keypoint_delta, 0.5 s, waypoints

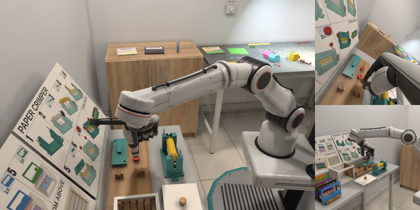R -80 578 641, 0 100 0, 0 0 100, 0, tips 21 52 176, 23 80 178, 9 62 96, -14 58 85, -30 58 77. Base. Camera 678, -1 53 85, 100 1 0

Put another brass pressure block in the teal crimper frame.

R522397517500499500500499500t501509497i501492497m500502494r499502494l500501496 B500500500
